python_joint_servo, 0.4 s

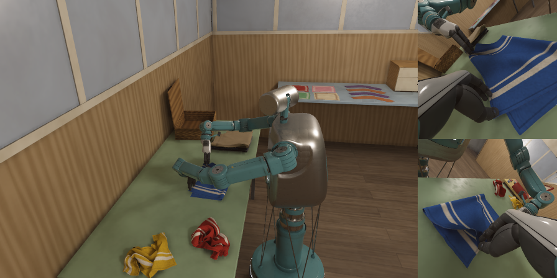R joints 72 33 -57 82 95 -81 -60, 529 -134 87, 4 0 -100, -16 99 -1, 0, tips 15 36 124, 22 49 125, 4 53 126. L joints 81 15 -79 51 107 -67 -69, 584 56 23, 0 0 -100, 8 100 0, 28, tips 15 -25 125, 21 -68 125, 4 -69 125. Torso joints 253. Base. Camera 137 1499 1040, 20 -88 -43, -98 -21 -3
right.servo_j([1.250, 0.582, -0.993, 1.425, 1.650, -1.419, -1.052])
right.gripper.move(0.000)
right.move_thumb(0.015, 0.036, 0.124)
right.move_index(0.022, 0.049, 0.125)
right.move_middle(0.004, 0.053, 0.126)
left.servo_j([1.419, 0.269, -1.384, 0.887, 1.869, -1.162, -1.206])
left.gripper.move(0.028)
left.move_thumb(0.015, -0.025, 0.125)
left.move_index(0.021, -0.068, 0.125)
left.move_middle(0.004, -0.069, 0.125)
torso.move(0.253)
base.move(0.000, 0.000, 0.000)

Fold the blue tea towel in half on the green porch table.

right.servo_j([1.248, 0.580, -0.994, 1.426, 1.647, -1.416, -1.051])
right.move_thumb(0.015, 0.045, 0.124)
right.move_index(0.022, 0.047, 0.125)
right.move_middle(0.004, 0.046, 0.125)
left.servo_j([1.428, 0.273, -1.416, 0.887, 1.896, -1.147, -1.212])
left.move_thumb(0.016, -0.025, 0.125)
left.move_middle(0.004, -0.069, 0.126)
